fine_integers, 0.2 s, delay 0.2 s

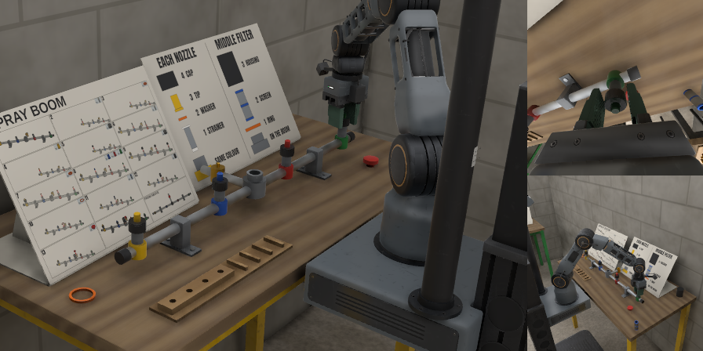R 417 -310 99, 0 0 -100, -24 -97 0, 37. Base. Camera -529 1365 798, 52 -75 -41, -81 -59 5
41735,-31014,9894,-31169,3848,65,3660,0,0,0

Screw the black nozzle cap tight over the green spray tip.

41662,-30929,9871,-29366,-10986,88,3659,13,1,0
